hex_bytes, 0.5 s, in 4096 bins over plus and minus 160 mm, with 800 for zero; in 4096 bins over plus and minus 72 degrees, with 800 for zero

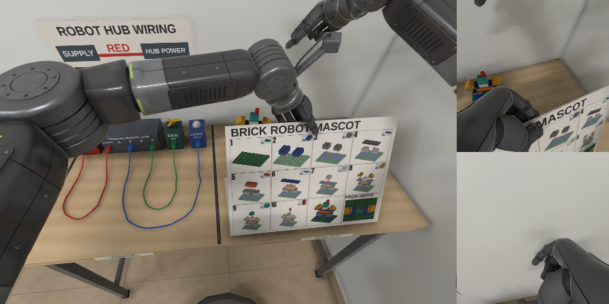R 172 202 592, -60 76 23, 36 0 93, 40, tips 15 9 124, 15 84 125, 6 44 74, -10 40 66, -22 39 60. L 200 326 372, 61 75 -26, -5 -29 -96, 0, tips 18 -40 124, 24 -54 126, 4 -51 124, -12 -47 121, -28 -50 110. Base. Head -9 45. Camera 574, 0 74 67, 100 -1 0

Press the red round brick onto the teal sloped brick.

7FC7F98068008008009668008008008008008008008008008008008008008008007F98027FF800800800E307F88B08148057548047FC76780380274F8038007667FF800800800800800
